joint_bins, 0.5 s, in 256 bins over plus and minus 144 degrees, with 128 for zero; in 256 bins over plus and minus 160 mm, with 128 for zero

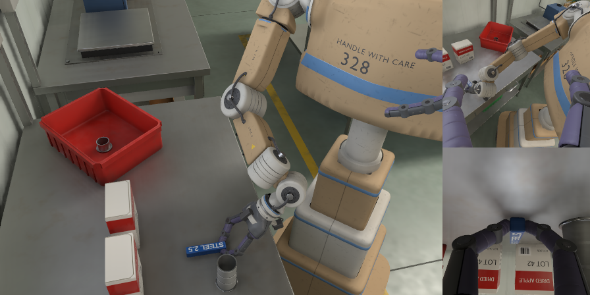R joints 42 5 -64 68 -44 -93 53, 470 -186 15, 47 -47 -75, 71 70 0, 13, tips 0 -14 145, 0 16 146. L joints 115 56 -86 121 -27 41 -153, 298 72 494, -12 -90 -42, -97 2 25, 126, tips 0 75 146, 0 -74 147. Torso joints 620. Camera 939 106 860, -62 -40 -68, -54 84 0

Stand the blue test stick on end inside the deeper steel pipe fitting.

127 127 138 136 131 119 117 1 128 115 138 128 145 144 128 128 128 128 128 128 128 255 128 128 128 128 128 128 129
